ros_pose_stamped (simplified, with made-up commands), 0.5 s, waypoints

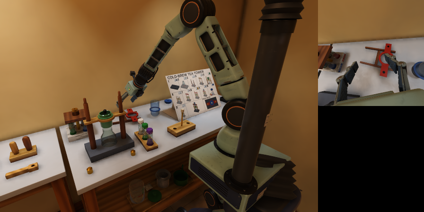R 647 161 884, 64 17 -75, 24 -97 -1, 96. Base. Camera -260 537 1278, 76 -51 -40, -56 -83 -1
pose: {position: {x: 0.6469, y: 0.1613, z: 0.8840}, orientation: {x: -0.928, y: -0.113, z: -0.351, w: 0.046}}
gripper: {position: 0.0956}
base: {forward: 0.0000, left: 0.0000, turn_left: 0.000}

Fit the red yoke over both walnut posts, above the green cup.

pose: {position: {x: 0.6876, y: 0.1048, z: 0.8063}, orientation: {x: -0.934, y: 0.106, z: -0.339, w: -0.038}}
base: {forward: 0.0000, left: 0.0001, turn_left: 0.000}
